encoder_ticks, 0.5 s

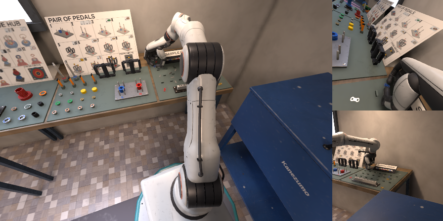R joints 18 35 68 17 75 -94, 754 -93 -1, -1 6 -100, 74 68 4, 3, tips 24 49 155, 25 84 156, 9 62 100, -14 58 89, -30 55 80. Torso joints 251. Base. Camera 13 109 510, 59 -21 -78, -36 -93 -1
2254,2442,2818,2245,2907,976,3,24,49,155,25,84,156,9,62,100,-14,58,89,-30,55,80,251,0,0,2048

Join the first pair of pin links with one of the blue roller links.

2256,2441,2796,2231,2930,981,3,24,48,155,25,84,156,9,62,104,-14,58,93,-29,55,84,251,0,0,2048
